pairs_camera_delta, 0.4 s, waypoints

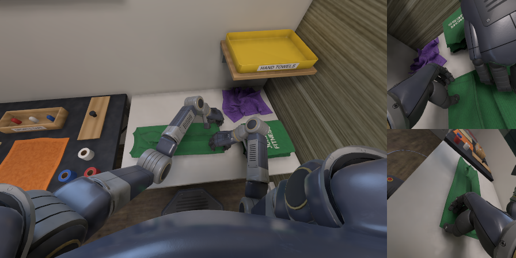R 132 103 718, 0 50 87, -100 -6 3, 36, tips 15 21 125, 21 73 126, 4 73 125, -12 73 121, -28 75 109. L 117 -20 790, 0 50 86, -96 24 -14, 36, tips 15 -21 124, 21 -72 125, 4 -72 125, -13 -73 121, -28 -75 109. Base. Head -6 60. Camera 1496, 0 -50 -87

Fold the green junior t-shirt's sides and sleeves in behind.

R: position x=+1 y=+3 z=+4 rotation rx=+0.1 ry=+0.0 rz=+0.0 grip=+1 thumb thumb_x=+0 thumb_y=+0 thumb_z=+0 index index_x=+0 index_y=+0 index_z=+0 middle middle_x=+0 middle_y=+0 middle_z=+0 ring ring_x=+0 ring_y=+0 ring_z=+0 little little_x=+0 little_y=+0 little_z=+0 | L: position x=+0 y=+3 z=+5 rotation rx=+0.1 ry=+0.0 rz=+0.0 grip=-1 thumb thumb_x=+0 thumb_y=+0 thumb_z=+0 index index_x=+0 index_y=+0 index_z=+0 middle middle_x=+0 middle_y=+0 middle_z=+0 ring ring_x=+0 ring_y=+0 ring_z=+0 little little_x=+0 little_y=+0 little_z=+0 | base forward=+0 left=+0 turn_left=+0.0
